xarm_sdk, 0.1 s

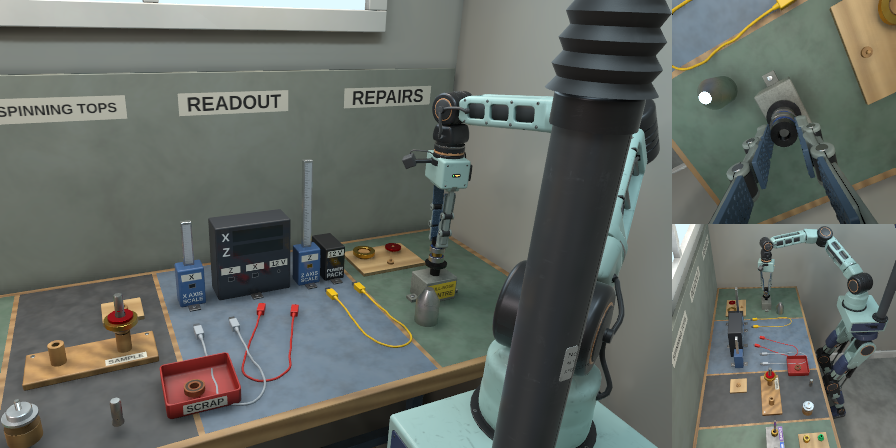R 552 -217 154, 0 0 -100, 98 -20 0, 29. Base. Camera -348 456 621, 84 -39 -38, -41 -91 3
arm.set_servo_cartesian([551.7, -217.4, 154.0, 179.9, -0.1, 78.3])
arm.set_gripper_position(176)
base.move(0.0, 0.0, 0.0)

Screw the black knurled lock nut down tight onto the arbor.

arm.set_servo_cartesian([551.5, -217.4, 154.1, 179.9, -0.1, 50.3])
arm.set_gripper_position(113)
base.move(0.1, 0.1, 0.0)
